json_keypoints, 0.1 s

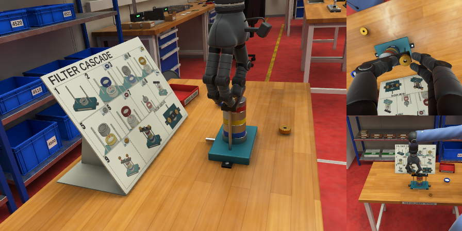R 828 -37 1012, 0 0 -100, 76 66 0, 33, tips 0 -28 177, 15 27 178, -15 27 178. Base. Camera 1040 574 1254, -11 -90 -41, -98 16 -9
{"arm": {"points": [828.1, -36.4, 1132.5, 807.9, -53.9, 1012.5, 847.7, -19.4, 1012.4], "thumb": [0.0, -28.3, 176.6], "index": [15.2, 27.0, 178.3], "middle": [-15.2, 26.7, 178.4]}, "base": [0.0, 0.0, 0.000]}

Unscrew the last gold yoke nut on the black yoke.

{"arm": {"points": [827.3, -35.4, 1132.1, 802.2, -43.8, 1012.2, 851.6, -26.8, 1012.1], "thumb": [0.0, -27.9, 176.5], "index": [15.2, 26.5, 178.3], "middle": [-15.2, 26.7, 177.9]}, "base": [0.1, 0.0, 0.000]}
